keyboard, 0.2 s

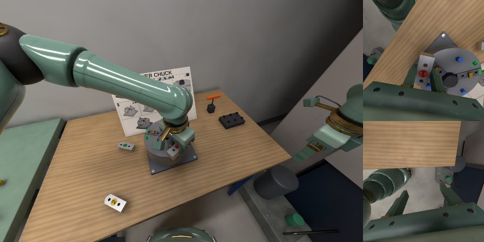R 387 341 192, 0 100 0, 86 0 51, 80. L -15 387 236, 1 100 0, -74 0 67, 32. Base. Camera 537, 0 72 69, 100 0 0

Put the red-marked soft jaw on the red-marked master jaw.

L> a6 r1 w7 q16 x12
